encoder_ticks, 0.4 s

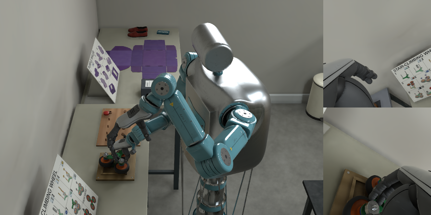R joints 15 10 -39 107 -22 -102 74, 413 -154 83, 0 -1 -100, 75 -67 1, 24, tips 14 26 124, 24 64 125, 6 66 125. L joints 105 50 -47 91 74 -113 32, 464 328 593, 0 0 -100, -100 0 0, 96, tips 15 12 123, 21 -106 124, 4 -106 125. Torso joints 456. Base. Camera 668 1327 1437, -24 -78 -58, -96 29 0
2213,2159,1606,3260,1798,883,2886,24,14,26,124,24,64,125,6,66,125,3243,2615,1512,3085,2888,758,2414,96,15,12,123,21,-106,124,4,-106,125,456,0,0,2048

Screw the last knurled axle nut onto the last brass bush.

2230,2419,1568,3359,2170,1225,2509,27,14,26,124,24,68,125,6,67,125,3243,2614,1512,3085,2887,758,2414,96,15,12,123,21,-106,124,4,-106,125,456,0,0,2048
